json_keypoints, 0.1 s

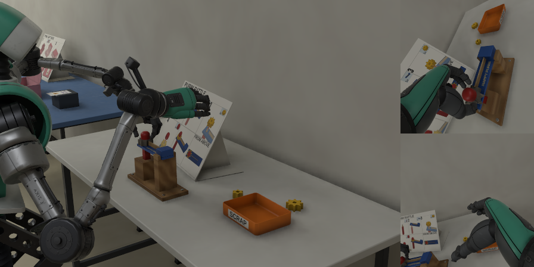R 477 -225 1131, 34 79 -51, 94 -25 24, 96, tips 15 -12 123, 21 106 124, 4 106 125, -13 107 122, -28 104 102. L 510 202 931, 1 2 -100, -82 58 1, 43, tips 15 -18 124, 24 -76 125, 6 -75 125, -10 -40 66, -21 -39 59. Base. Camera -16 -1459 1484, 38 87 -31, 91 -41 -2
{"right": {"points": [436.0, -320.0, 1192.2, 422.9, -210.5, 1117.4, 531.6, -239.9, 1145.2], "thumb": [14.9, -12.0, 123.1], "index": [21.1, 105.6, 124.2], "middle": [3.9, 106.3, 125.3], "ring": [-12.6, 106.7, 121.6], "little": [-28.1, 104.4, 102.2]}, "left": {"points": [509.0, 199.2, 1051.4, 484.3, 219.8, 931.6, 535.4, 183.6, 931.2], "thumb": [14.5, -17.8, 124.5], "index": [23.9, -75.6, 125.2], "middle": [5.9, -75.3, 125.4], "ring": [-10.0, -40.2, 65.8], "little": [-21.2, -38.9, 59.3]}, "base": [0.0, 0.0, 0.000]}

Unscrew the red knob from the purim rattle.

{"right": {"points": [436.1, -319.9, 1191.2, 423.0, -210.4, 1116.4, 531.7, -239.9, 1144.2]}, "left": {"points": [509.8, 201.0, 1051.0, 493.9, 229.0, 931.2, 527.4, 175.6, 930.9], "thumb": [14.6, -17.9, 124.5], "middle": [5.9, -75.1, 125.3], "ring": [-10.1, -40.0, 65.7], "little": [-20.9, -39.5, 58.4]}, "base": [-0.1, 0.0, 0.000]}
